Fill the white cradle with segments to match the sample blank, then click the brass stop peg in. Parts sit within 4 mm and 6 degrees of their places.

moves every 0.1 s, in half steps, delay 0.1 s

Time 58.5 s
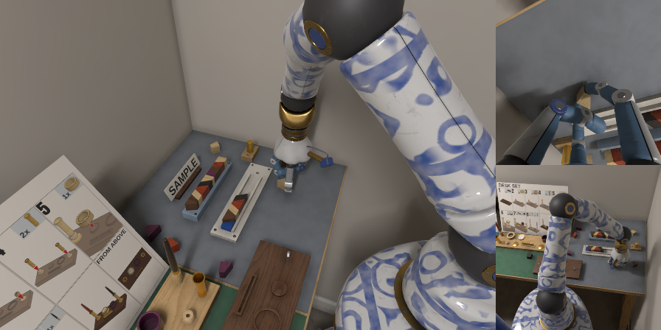C543 R522647393500600500404500470032t500528602i519511647m481511647e523527335

Rm503499499
Ri496500498m504499499
Ri495499498m505500498
hold
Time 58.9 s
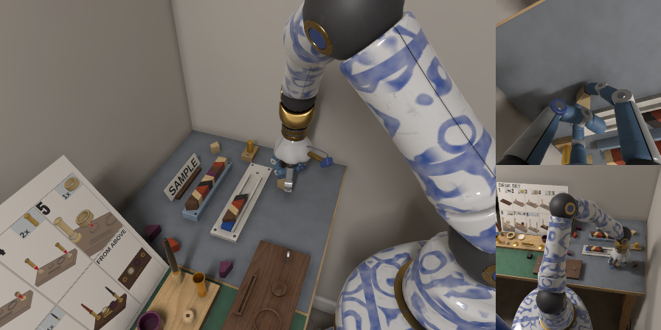C543 R522647393500600500404500470031t500528602i518511646m481510647e523527335

Rm505500498
R500496500
R500476500
R496452498500496500500
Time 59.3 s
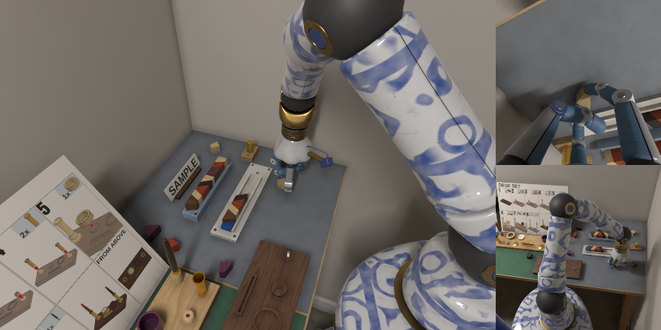C543 R522646393501600500404500470031t500528602i518510646m482511646e524526334

R479426495500472500500
R455414490500442500500
R424434483500418500500e520478468
R400468477500408500500e495498483
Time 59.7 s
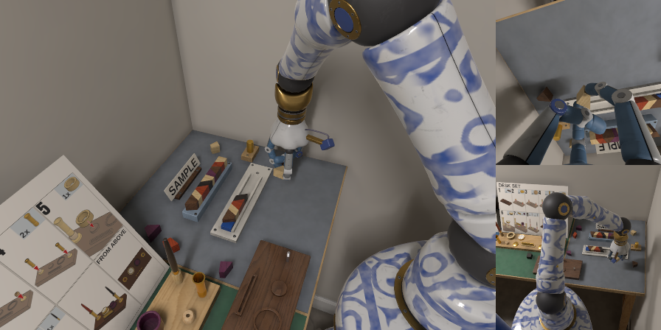C543 R516631392500600500416500446031t500528602i518510646m482511646e530519327

R398514477499412499500e473518500
R410546479500426500500e464530514
R444558486500454500500e467532517
R476552495e477526516
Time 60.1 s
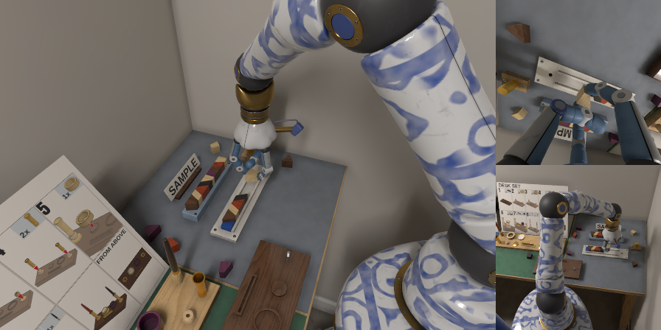C543 R497635388501600500459500409031t500528602i518510646m482511646e523524329

R494532500500498503500e488514511
R500514500
hold
hold
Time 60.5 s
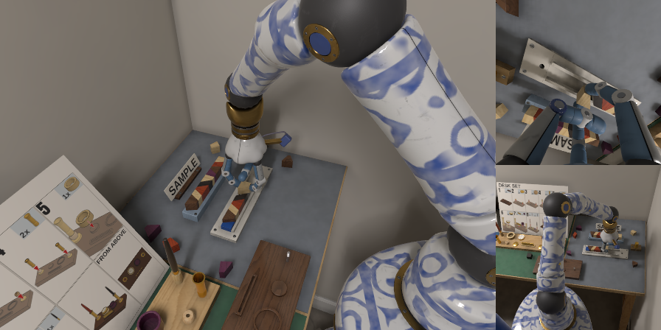C543 R495641387500600500462500407031t500528602i518510646m482511646e521526330

hold
R497502497
R495504494
R496508493500502500500
R497510494
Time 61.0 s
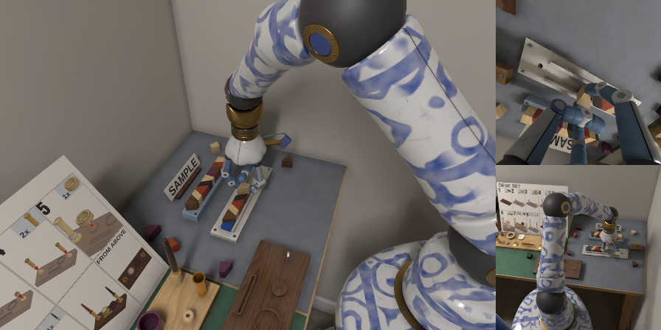C543 R495641387500600500462500407031t500528602i518510646m482511646e521526330

R500510497
R499508499
R500508500
R500508500
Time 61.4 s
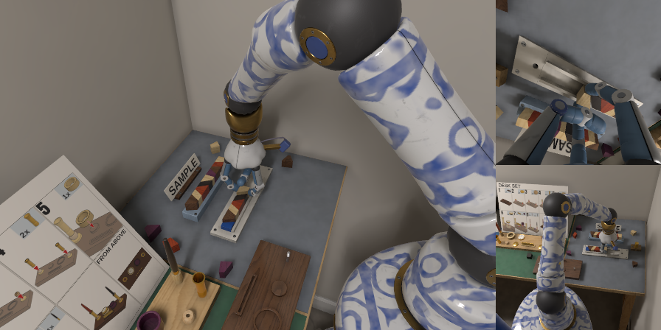C543 R494643386500600500461500408031t500528602i518510646m482511646e520527330

R500506500
R499502499
R500500497
R500500497
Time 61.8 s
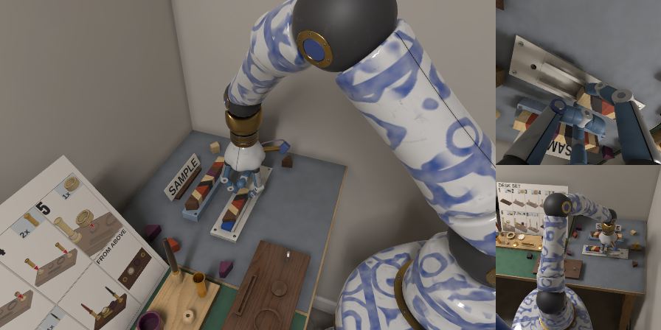C543 R494644386500600500461500408031t500528602i518510646m482511646e520527330

hold
hold
Ri502501500m498501500
Ri516509499m484509499
Ri514508498m486508498
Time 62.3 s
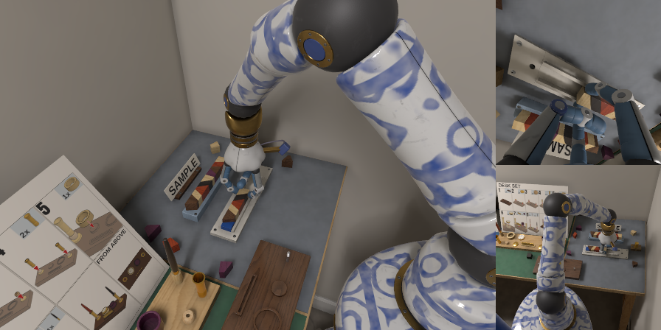C543 R494644385500600500461500408032t500528602i519510646m481511646e520527330

Ri515509499m485509499
Ri504502500m496502500
Ri498499501m501499501
Ri496498501m504497501
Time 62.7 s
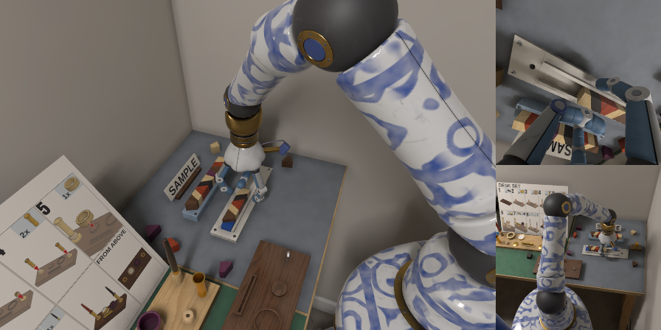C543 R494644385500600500461500408055t500528602i534519645m467519645e520527330

hold
Ri498499501
hold
hold
Ri495497500m505497500
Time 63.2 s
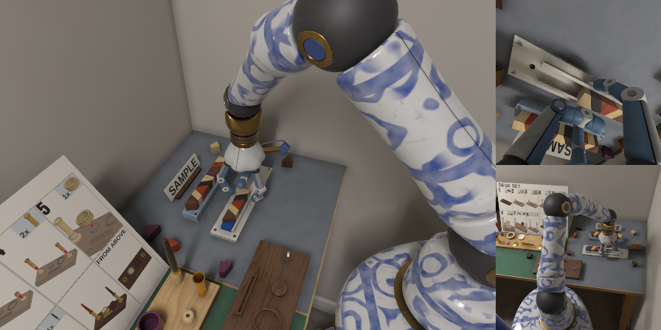C543 R494644385500600500461500408049t500528602i530517647m470517646e520527330

hold
hold
hold
hold
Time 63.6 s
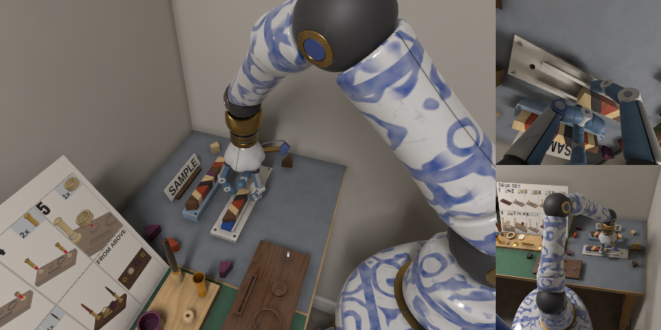C543 R494644385500600500461500408041t500528602i525514647m475514646e520527330

hold
hold
hold
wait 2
R499474496
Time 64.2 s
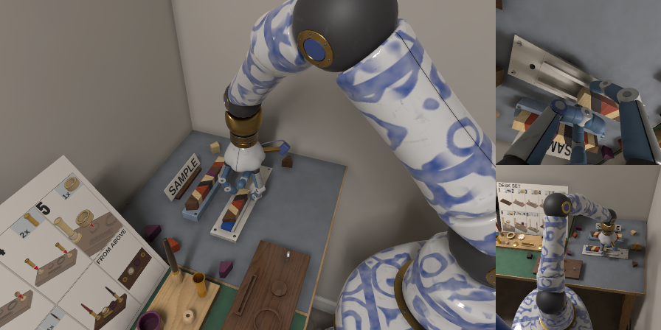C543 R494644385500600500461500408041t500528602i525514647m475514646e520527330

R498452491500506500500
R494444479500538500500
R491452467500574500500e502484446
R489466461500596500500e492492442
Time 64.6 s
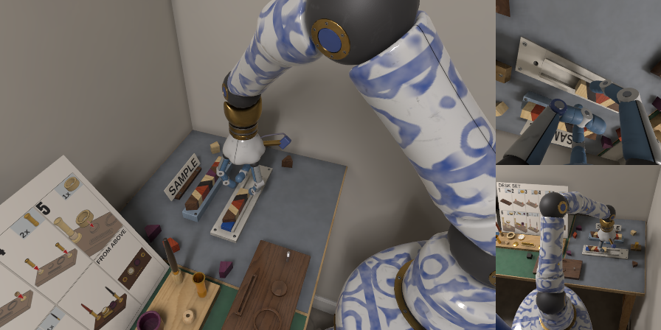C543 R494637383500600500452500412041t500528602i525514647m475514646e523524326

R490480463499602499500e487500450
R491488467497602500500e485506454
R490492468499602501500
R490494466500604500500
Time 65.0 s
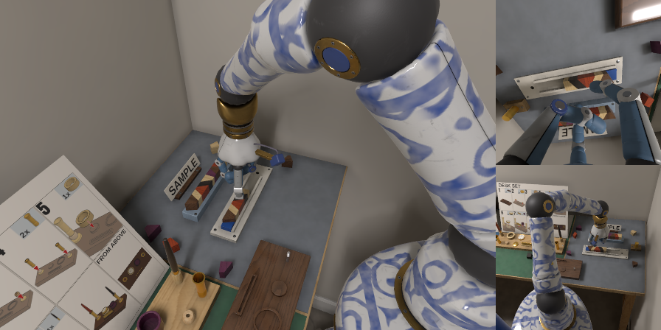C543 R491631375500600500404500473041t500528602i525514647m475514646e520523313

R489496464499604499500
R490498463499604499500e479518448
R490500463500604500500e478522447
R492500464500604500500e481524447
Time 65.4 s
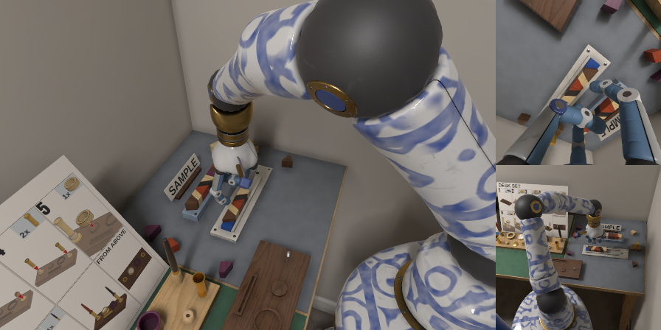C543 R489630368500600500411500546041t500528602i525514647m475514646e517527302

R490500466499604501500e484526450
R490500466499604501500e484526450
R492502464500602500500e485528451
R490502463500604500500e486530450
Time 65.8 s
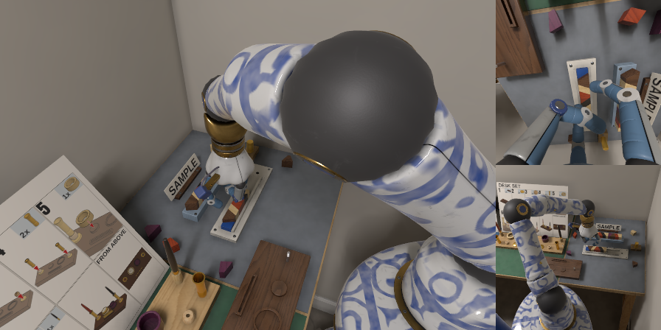C543 R487630360500600500466500594041t500528602i525514647m475514646e513532291

R490500466500602500500e488532451
R490500466499604501500e489534453
R492500464499604501500e492536453
R490500463500604500500e493536454
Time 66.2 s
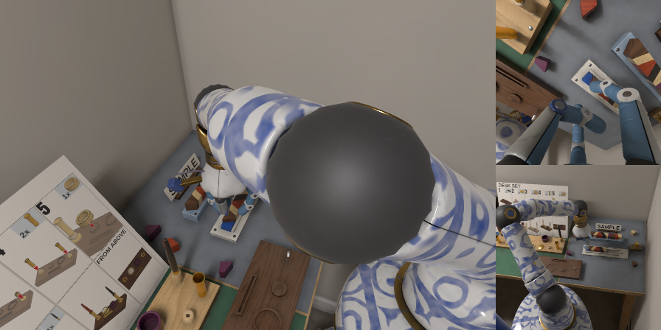C543 R485631353500600500539500592041t500528602i525514647m475514646e511539281

R490500463499604499500e493536454
R490502466500602500500e495538459
R490502466500602500500e499538457
R486506453500598500500e505538452
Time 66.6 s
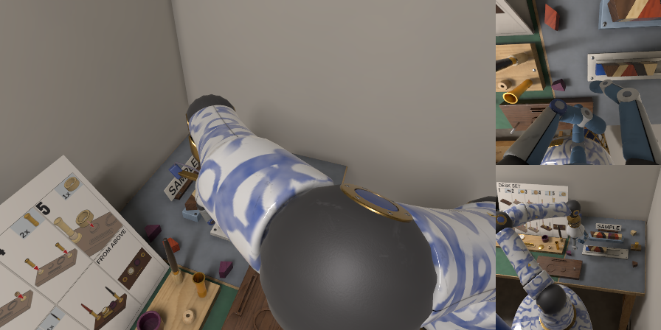C543 R483631347500600500587500550041t500528602i525514647m475514646e510545273

R485510443499588501500e511536447
R487520447499556501500
R490526460
R494520479499504499500
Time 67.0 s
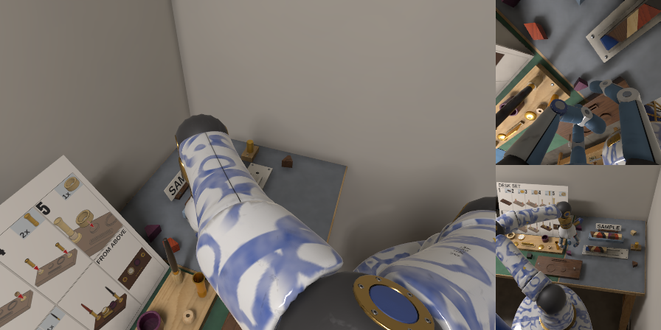C543 R480634335500600500600500492041t500528602i525514647m475514646e513553262

hold
hold
hold
R500520503
